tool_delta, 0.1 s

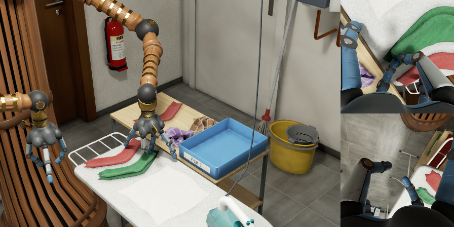R -516 1150 1546, 0 100 0, 96 0 26, 46, tips 0 -33 179, 146 0 158, 0 33 179, -146 0 157. L -113 1214 1705, 0 100 0, -41 0 -91, 0, tips 0 12 178, 115 0 177, 0 -6 178, -120 0 176. Base. Camera 2124, -1 52 86, 100 2 0

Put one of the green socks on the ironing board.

R500500500500500500499t500500500i501500499m500500500r500500500 L500500500500500500500t500478485i502500499m500531475r499500499 B500500500
